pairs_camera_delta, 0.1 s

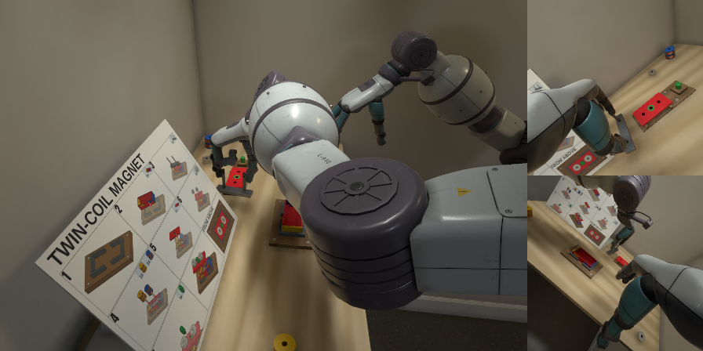R 238 -92 923, 0 85 53, -100 3 -6, 119, tips 21 -14 152, 30 130 154, 6 130 155. L -76 -5 890, -1 85 53, 96 16 -23, 37, tips 22 -19 153, 22 -97 155, 9 -54 79. Base. Camera 570, 0 -84 -54

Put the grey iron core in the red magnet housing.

R: position x=+0 y=+0 z=-1 rotation rx=+0.1 ry=+0.0 rz=-0.1 thumb thumb_x=+0 thumb_y=+0 thumb_z=+0 index index_x=+0 index_y=+0 index_z=+0 middle middle_x=+0 middle_y=+0 middle_z=+0 | L: position x=+34 y=-4 z=-26 rotation rx=-0.3 ry=+15.9 rz=+9.3 grip=-15 thumb thumb_x=+1 thumb_y=-20 thumb_z=-3 index index_x=+3 index_y=+19 index_z=-3 middle middle_x=+0 middle_y=-1 middle_z=-1 | base forward=+0 left=+0 turn_left=+0.0
